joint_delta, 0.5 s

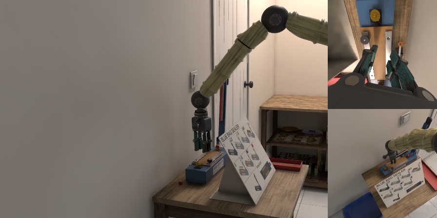R joints 117 28 -17 75 2 -40 119, 751 -667 135, -4 -2 -100, 47 -88 0, 36. Torso joints 756. Base. Camera 1432 1053 691, -27 -94 -19, -96 28 -3

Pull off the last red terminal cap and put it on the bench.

R525558471523449516410500 B500500500
